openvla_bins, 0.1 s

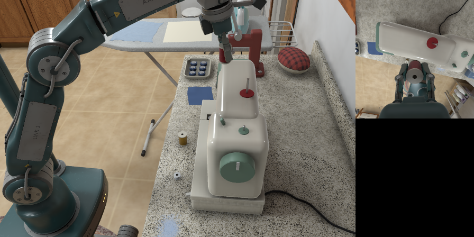R 118 -160 719, 28 69 66, 15 65 -74, 28. Camera 736, -8 -75 -66

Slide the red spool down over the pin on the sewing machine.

140 136 120 128 127 127 66
